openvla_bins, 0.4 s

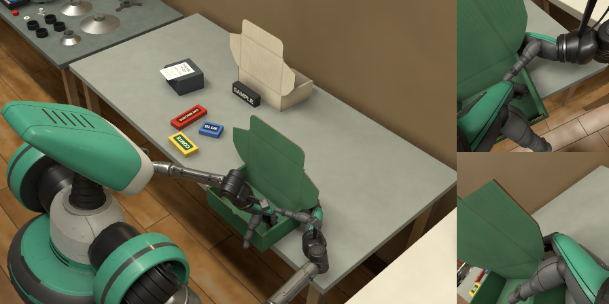R 190 154 1634, -65 -38 66, 75 -42 50, 96, tips 27 -13 123, 21 105 124, 4 106 125, -13 107 121, -28 104 102. L 93 246 1579, -3 93 38, -74 23 -63, 96, tips 15 12 123, 21 -106 124, 4 -107 125, -13 -108 121, -28 -104 102. Base. Camera 2066, 1 -73 -68

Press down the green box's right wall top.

128 128 128 128 128 128 254 121 129 126 128 128 128 128 128 128 128 128 128 128 128 128 128 128 128 128 128 128 255 128 128 128 128 128 128 128 129 129 128 128 128 128 128 128 128 128 128
